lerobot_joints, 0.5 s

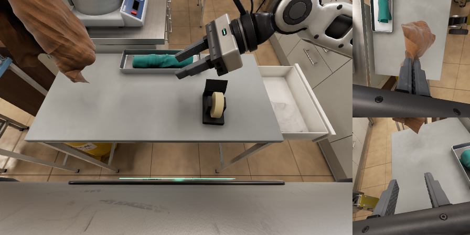R joints 70 51 -73 120 108 -45 -34, 372 -11 1007, 0 85 -53, 100 0 0, 45. L joints 112 62 -71 100 112 -112 -54, 394 281 1183, 14 -19 -97, -97 18 -17, 2. Torso joints 396. Base. Head 0 62. Camera 104 0 1250, 47 0 -88, 0 -100 0
{"right_j1.pos": 69.6, "right_j2.pos": 51.2, "right_j3.pos": -73.0, "right_j4.pos": 120.4, "right_j5.pos": 108.1, "right_j6.pos": -45.0, "right_j7.pos": -33.7, "right_grip.pos": 41, "left_j1.pos": 112.1, "left_j2.pos": 62.1, "left_j3.pos": -71.0, "left_j4.pos": 100.4, "left_j5.pos": 112.2, "left_j6.pos": -111.6, "left_j7.pos": -53.7, "left_grip.pos": 2, "t1.pos": 396.3, "forward.pos": 0.0, "left.pos": 0.0, "turn_left.pos": 0.0, "pan.pos": 0.1, "tilt.pos": 62.0}

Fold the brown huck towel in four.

{"right_j1.pos": 69.7, "right_j2.pos": 51.2, "right_j3.pos": -72.9, "right_j4.pos": 120.4, "right_j5.pos": 108.1, "right_j6.pos": -45.1, "right_j7.pos": -33.7, "right_grip.pos": 41, "left_j1.pos": 113.7, "left_j2.pos": 62.1, "left_j3.pos": -73.2, "left_j4.pos": 99.9, "left_j5.pos": 112.0, "left_j6.pos": -111.1, "left_j7.pos": -75.9, "left_grip.pos": 1, "t1.pos": 396.0, "forward.pos": 0.0, "left.pos": 0.0, "turn_left.pos": 0.0, "pan.pos": 0.3, "tilt.pos": 61.9}
